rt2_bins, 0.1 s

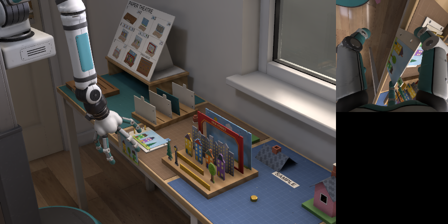R 214 -401 41, 38 -6 -92, 65 -70 31, 151, tips 0 -83 147, 80 -27 146, 49 67 147, -50 68 146, -78 -26 146. Base. Camera -622 -1700 929, 57 69 -45, 75 -65 -5

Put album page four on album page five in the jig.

0 134 127 125 127 119 127 36 128 128 128 128 128 128 128 128 128 129 128 128 128 128 128 128 128 128
